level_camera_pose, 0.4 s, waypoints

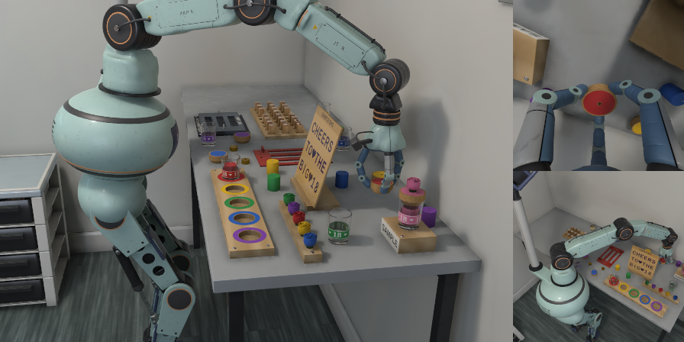R 294 528 1260, 1 100 -1, -7 1 100, 41, tips 0 -26 145, 25 10 145, -28 17 146. Base. Camera 594, 0 37 93, 100 -1 0
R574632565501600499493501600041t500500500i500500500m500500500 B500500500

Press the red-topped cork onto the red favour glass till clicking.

R572608567500600499493501600026t500525487i467490483m533477479
